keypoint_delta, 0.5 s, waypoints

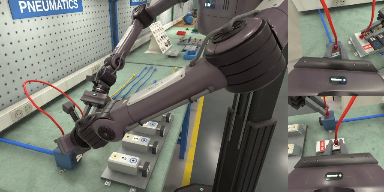R -227 437 683, -31 59 -75, -92 -1 38, 22. L -248 417 531, -62 57 54, 66 1 75, 22. Base. Camera 510, 0 43 90, 100 0 0

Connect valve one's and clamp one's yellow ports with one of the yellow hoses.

R500419566546553550543556540 L617422483548558464542554470 B500500500
